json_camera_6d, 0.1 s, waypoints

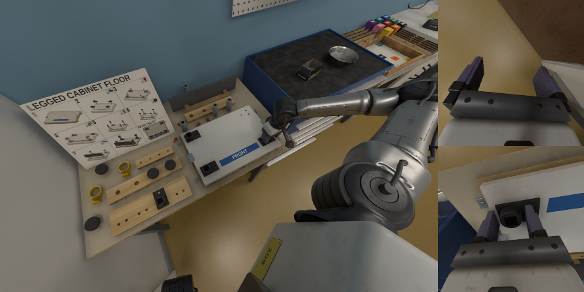R 238 -45 681, 0 47 88, -88 42 -22, 51. L -163 858 763, -3 87 49, -92 -22 33, 94. Base. Head -51 62. Camera 1470, 0 -47 -88
{"right": {"position": [0.238, -0.045, 0.681], "rotation": [0.472, 0.776, -0.419, -0.882, 0.416, -0.223], "gripper": 0.051}, "left": {"position": [-0.163, 0.858, 0.763], "rotation": [-0.389, 0.445, -0.807, -0.921, -0.215, 0.325], "gripper": 0.094}, "base": [0.000, 0.000, 0.000], "head": [-0.893, 1.081]}

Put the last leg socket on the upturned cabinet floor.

{"right": {"position": [0.234, -0.049, 0.669], "rotation": [0.480, 0.772, -0.416, -0.877, 0.423, -0.226], "gripper": 0.051}, "left": {"position": [-0.163, 0.858, 0.763], "rotation": [-0.376, 0.446, -0.812, -0.926, -0.204, 0.317], "gripper": 0.094}, "base": [0.000, 0.000, 0.001], "head": [-0.891, 1.081]}
